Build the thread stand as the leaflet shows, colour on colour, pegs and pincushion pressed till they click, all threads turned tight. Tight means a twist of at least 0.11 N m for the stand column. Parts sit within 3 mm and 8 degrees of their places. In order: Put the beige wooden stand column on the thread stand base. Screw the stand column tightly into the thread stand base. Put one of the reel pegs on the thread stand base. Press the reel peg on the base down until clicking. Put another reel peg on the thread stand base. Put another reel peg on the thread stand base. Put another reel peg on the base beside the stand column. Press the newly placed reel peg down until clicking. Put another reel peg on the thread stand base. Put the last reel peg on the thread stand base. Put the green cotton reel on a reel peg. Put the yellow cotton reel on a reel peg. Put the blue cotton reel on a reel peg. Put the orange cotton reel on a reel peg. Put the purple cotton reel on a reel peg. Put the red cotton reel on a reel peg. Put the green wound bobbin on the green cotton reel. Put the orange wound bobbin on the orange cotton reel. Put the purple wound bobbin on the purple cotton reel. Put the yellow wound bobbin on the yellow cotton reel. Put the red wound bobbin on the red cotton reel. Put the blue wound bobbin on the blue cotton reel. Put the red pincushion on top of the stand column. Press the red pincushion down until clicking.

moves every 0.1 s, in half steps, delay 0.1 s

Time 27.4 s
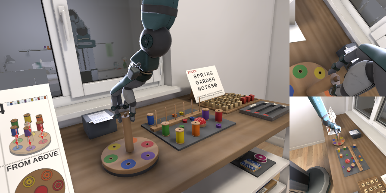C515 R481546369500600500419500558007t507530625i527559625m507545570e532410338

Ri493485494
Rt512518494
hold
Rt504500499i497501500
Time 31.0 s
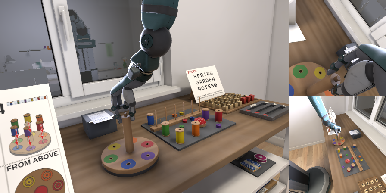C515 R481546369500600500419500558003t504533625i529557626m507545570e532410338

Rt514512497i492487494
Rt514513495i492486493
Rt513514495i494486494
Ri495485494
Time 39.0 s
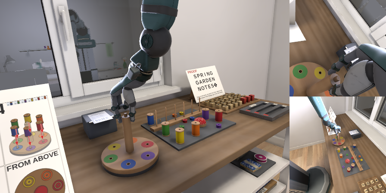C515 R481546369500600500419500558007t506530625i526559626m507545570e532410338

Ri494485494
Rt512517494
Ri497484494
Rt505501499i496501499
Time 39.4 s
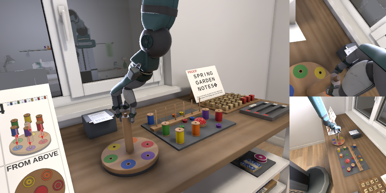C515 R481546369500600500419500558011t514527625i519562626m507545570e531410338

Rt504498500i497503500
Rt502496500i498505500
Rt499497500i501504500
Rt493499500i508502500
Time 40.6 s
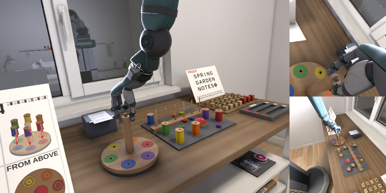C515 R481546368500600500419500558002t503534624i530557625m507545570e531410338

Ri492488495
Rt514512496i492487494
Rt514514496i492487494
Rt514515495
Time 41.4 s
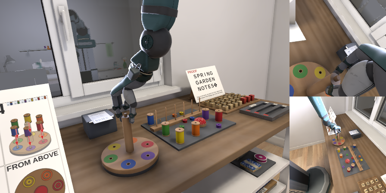C515 R481546369500600500419500558011t515527625i517562625m507545570e531411338

Rt502496500i498505500
Ri499505500
Rt496498499i505503500
Rt488501499i511499500
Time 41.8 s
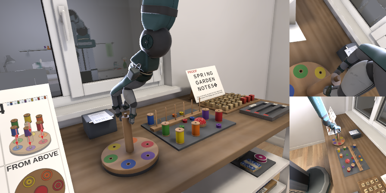C515 R481546368500600500419500558017t517524625i515566626m507545570e531410338

Rt484506500i515495500
Rt487507500i512493500
Rt496510500i504491499
Rt506513499i495487497
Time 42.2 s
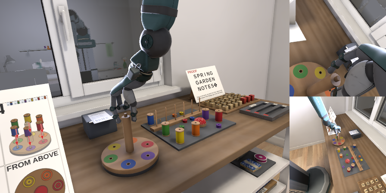C515 R481546368500600500419500558009t501529625i532561626m507545570e531410338

Rt512516498i491484495
Rt514509499i493487496
Ri493488495
Rt514510498
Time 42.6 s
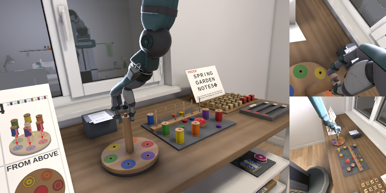C515 R481546369500600500419500558002t504534625i529557626m507545570e531410338

Rt513511497i492487494
Rt514513496
Rt514514495i493486493
Rt514516494
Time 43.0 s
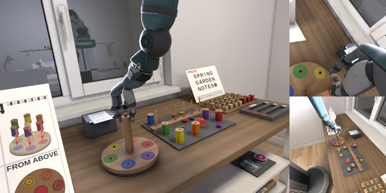C515 R481546369500600500419500558008t507530625i524560626m507545570e531410338

Rt513517494i495485493
Ri497484494
Rt505500500i496501500
Rt504498499i499504500
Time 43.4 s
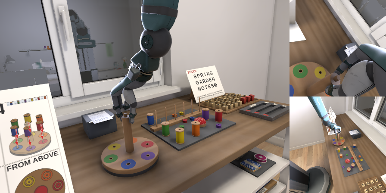C515 R481546369500600500419500558011t515527625i515562625m507545570e531411338

Rt503496500i500505500
Rt499497500i503503500
Rt491500500i509501500
Rt485504500i514496500
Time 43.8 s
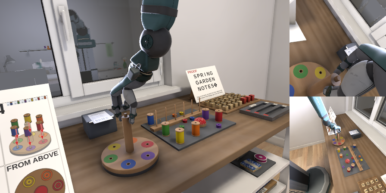C515 R481546368500600500419500558017t516523625i517567625m507545570e531410338

Rt485507500i514493500
Rt492509500i508492500
Rt502512499i498489498
Rt510515498i492485496
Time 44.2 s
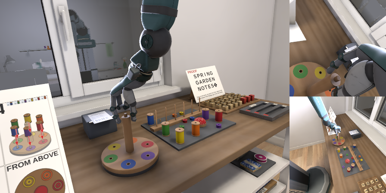C515 R481546368500600500419500558006t501531625i532559625m507545570e531410338

Rt512515497i491484494
Rt514510499i493488496
Rt514510498i492488495
Rt514510497i491488494
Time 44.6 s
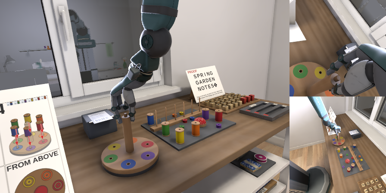C515 R481546369500600500419500558003t504533625i530557626m507545570e531410338

Rt514512496
Rt514514495i493486493
R502500500t513516495i494486494
Rt512517495i495485494
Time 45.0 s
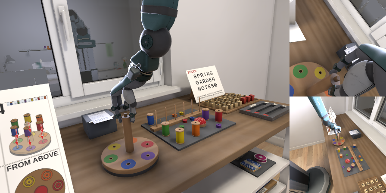C515 R481546369500600500419500558009t510528625i523561626m507545570e531410338

Rt511518494i497484494
Rt509519494
Rt503499499i497502500
Rt502496500i498505500
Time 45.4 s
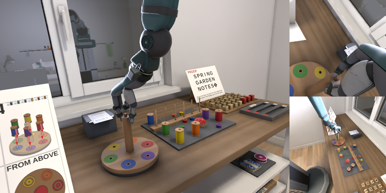C515 R482546369500600500419500558011t517527625i516562625m507545570e532410338

Rt500496500i500505500
Rt494498500i506503500
Rt487502500i512498500
Rt484507500i515494500
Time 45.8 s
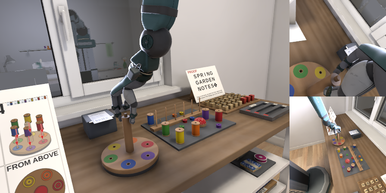C515 R481546368500600500419500558018t514523625i519567626m507545570e531410338

Rt489508500i511492500
Rt498510499i503491498
Rt507514498i494487496
Rt512516497i491484494
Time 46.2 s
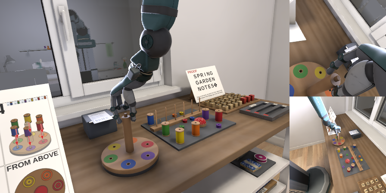C515 R481546368500600500419500558003t502533624i531557625m507545570e531410338

Rt513510499i492487496
Rt513510499
Rt514510498i492488495
Rt514512497i492487494
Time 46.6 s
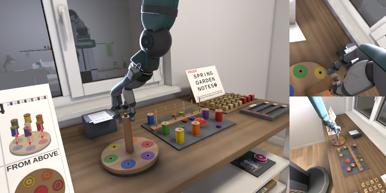C515 R481546369500600500419500558004t505532625i529558626m507545570e531410338

Rt514513495
Rt513515495i493486494
Rt513517494
Rt512518494i495484493
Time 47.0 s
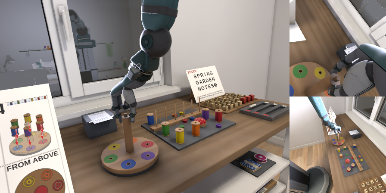C515 R481546369500600500419500558010t510528625i521561626m507545570e531410338

Rt510519494i498484494
Rt504500500i497501500
Rt502497499i499504500
Rt501496500i499505500
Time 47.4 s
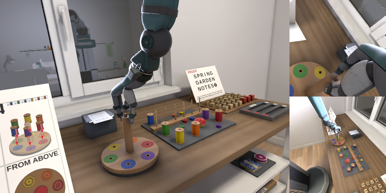C515 R482546369500600500419500558013t517526625i515563626m507545570e531410338

Rt497497500i504503500
Rt490500500i510500500
Rt485505500i515496500
Rt485508500i513493500
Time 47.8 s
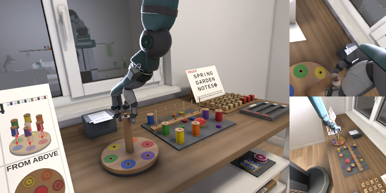C515 R481546368500600500419500558017t511524625i522566626m507545570e531410338

Rt494509499i506492499
Rt504512499i497488498
Rt512515498i492484495
Rt514510499i492487496
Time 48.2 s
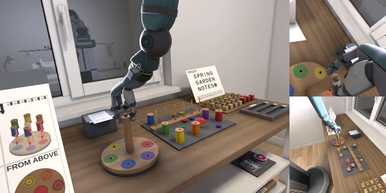C515 R481546369500600500419500558003t502533624i530557625m507545570e531410338

Ri492488495
Rt513510498
Rt513512497i492487494
Rt514513496
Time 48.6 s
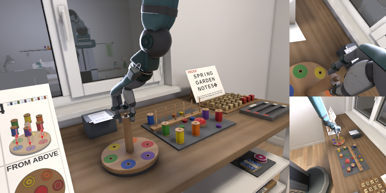C515 R481546369500600500419500558005t506531625i527559626m507545570e531410338

Rt514514495i494486493
Rt513516494i495485493
Rt512517494
Ri496483494
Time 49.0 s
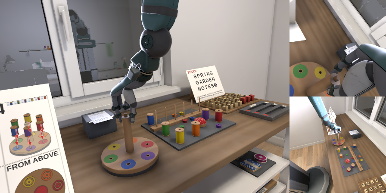C515 R481546369500600500419500558010t512528625i520562625m507545570e531410338

Rt505500500i496500500
Rt503498500i497503500
Rt502496500i500505500
Rt499497500i502503500
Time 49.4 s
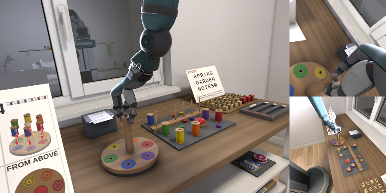C515 R481546368500600500419500558014t517525625i515564626m507545570e531410338

Rt492499500i507501500
Rt486503500i513497500
Rt484507500i514494500
Rt490508499i509493499
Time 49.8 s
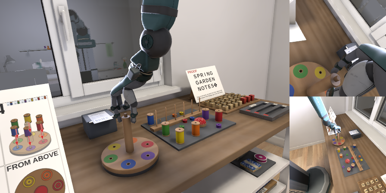C515 R481546368500600500419500558015t507525625i525565626m507545570e531410338

Rt500511499i501490498
Rt509514498i493486496
Rt512516497i491484495
Rt514510499i493487496
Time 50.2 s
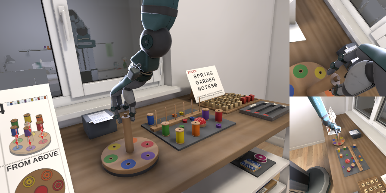C515 R481546368500600500419500558002t503534624i529557625m507545570e531410338

hold
Rt514510497i493487494
Rt514512497i492487494
Rt514513495i491487493
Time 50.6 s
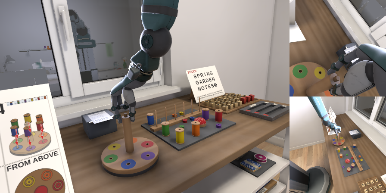C515 R481546369500600500419500558005t506531625i528558626m507545570e531410338

Rt514515495
Ri495485494
Rt511518494i497484494
Rt510519494
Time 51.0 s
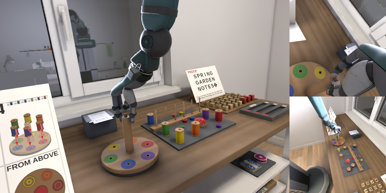C515 R481546369500600500419500558011t513528625i519562625m507545570e531410338

Rt504499499i498502500
R500500500t502496499i499505500
Ri500505500
Rt495498500i505503500
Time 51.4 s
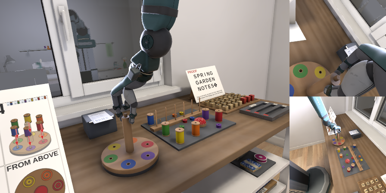C515 R482546368500600500419500558015t517525624i515565625m507545570e531411338

Rt488501500i511499500
Rt484505500i515495500
Rt487507500i512493500
Rt496510500i504491499
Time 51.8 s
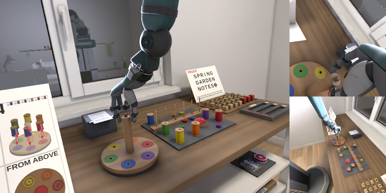C515 R481546368500600500419500558013t504526624i529564626m507545570e531411338

Rt506513499i496487497
Rt512516498i491484495
Rt514510499i492487496
hold
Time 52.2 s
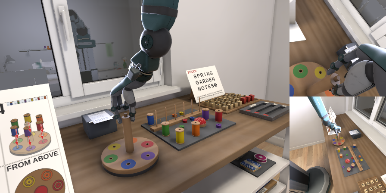C515 R481546369500600500419500558002t503534624i529557625m507545570e531411338

Rt513510498i493488495
Rt513511497i493487494
Rt514513496
Rt514515495i494486493
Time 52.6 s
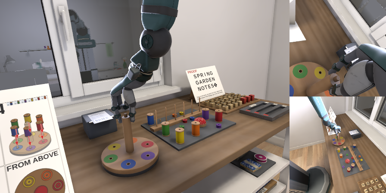C515 R481546369500600500419500558007t507530625i526560626m507545570e531410338

Ri494485493
Rt512517494
Rt511518494i497483494
Rt506500499i496501500
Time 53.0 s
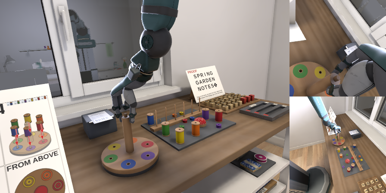C515 R481546369500600500419500558010t513528625i519562625m507545570e531411338

Rt505497500i497503500
Rt503496500i498505500
Rt498497500i502503500
Rt491500500i509501500
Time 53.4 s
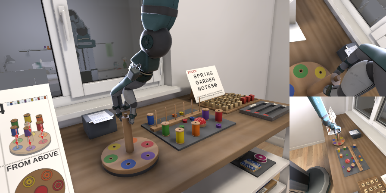C515 R481546368500600500419500558016t518524625i515566626m507545570e531411338

Rt485504500i514496500
Rt485507500i514493500
Rt492508499i508492499
Rt502511499i499489498
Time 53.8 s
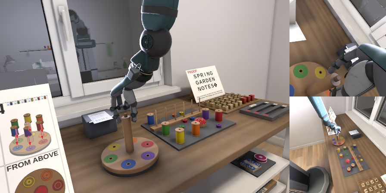C515 R481546368500600500419500558010t502528625i531562626m507545570e531411338

Rt510515498i492485496
Rt512515498i491484495
Rt513510499i492487495
Rt514510498
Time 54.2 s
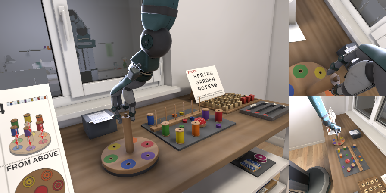C515 R481546369500600500419500558002t503534625i530556626m507545570e531410338

Ri492488494
Rt514512496i492487493
Rt514513495i492487493
Rt514515495
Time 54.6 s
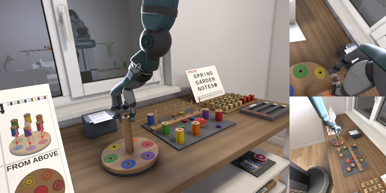C515 R481546369500600500419500558007t507530625i525560626m507545570e531410338

Ri495484494
Rt511518494
R500500500i498483494
Rt503498500i497502500
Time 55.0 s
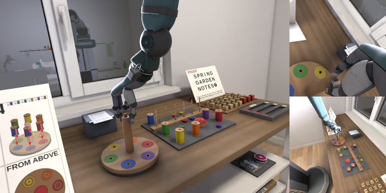C515 R482546369500600500419500558011t515528625i517562626m507545570e531411338

Rt502496500i498505500
Rt500496500i501505500
Rt494498500i506502500
Rt487502500i512498500
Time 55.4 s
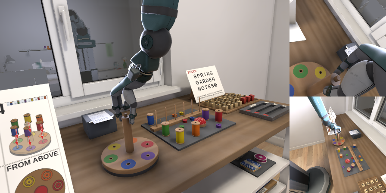C515 R481546368500600500419500558017t517524625i516567625m507545570e531411338

Rt484506500i515494500
Rt489508499i511492499
Rt498510499i502491499
Rt507514499i494487497
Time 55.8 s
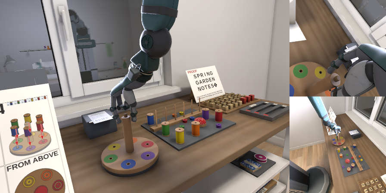C515 R481546368500600500419500558008t501530624i532560625m507545570e531411338

Rt512516498i491484495
Rt514510499i493487496
Ri493488495
Rt514510497i492487494
